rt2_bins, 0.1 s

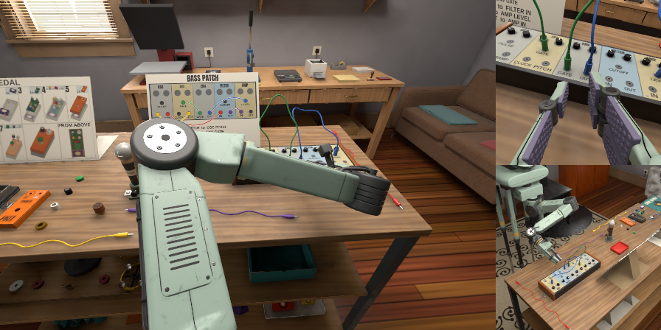R 759 -213 937, 89 14 -44, 21 -97 12, 25. Base. Head -4 36. Camera 243 -6 1336, 81 -6 -59, -7 -100 0

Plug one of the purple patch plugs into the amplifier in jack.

0 122 134 127 115 143 130 201 128 128 128 128 128
